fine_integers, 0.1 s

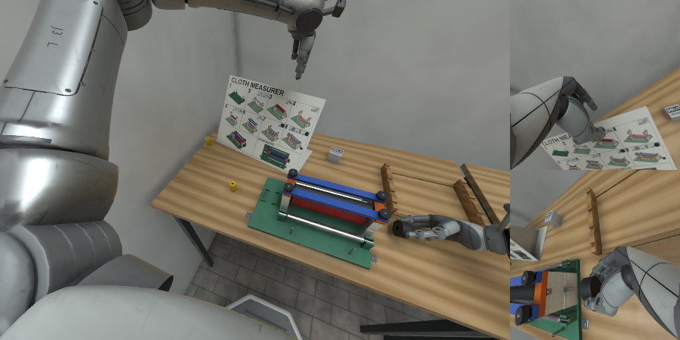R 490 -301 51, -30 88 -36, 76 0 -65, 38, tips 14 22 134, 25 76 136, 6 77 135, -12 47 60. L 765 106 341, 0 0 -100, -100 -1 0, 24, tips 14 -23 134, 16 -79 136, 7 -47 80, -11 -43 71. Base. Camera 130 26 543, 64 24 -73, 35 -94 0
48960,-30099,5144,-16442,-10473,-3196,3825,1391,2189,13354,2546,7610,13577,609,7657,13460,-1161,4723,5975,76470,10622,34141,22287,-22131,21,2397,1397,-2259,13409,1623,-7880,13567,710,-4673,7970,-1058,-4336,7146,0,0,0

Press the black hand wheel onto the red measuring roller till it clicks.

48991,-30006,5225,-16443,-10473,-3195,2304,1502,5949,12145,2262,5312,12876,579,5866,12761,-1164,4730,5977,76458,10630,34146,22282,-22126,35,2373,1378,-2247,13415,1613,-7901,13495,707,-4700,7947,-1060,-4296,7127,2,-6,-3
